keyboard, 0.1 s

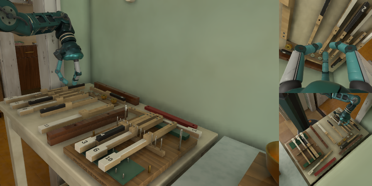R -268 263 850, 0 100 -1, -74 1 67, 24, tips 0 -19 151, 18 11 151, -18 10 151. Base. Camera 358, 2 33 94, 100 -6 0

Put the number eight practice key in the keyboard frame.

> a4 r1 w5 z5 thumb 0 -3 1 index 2 1 1 middle -3 2 1
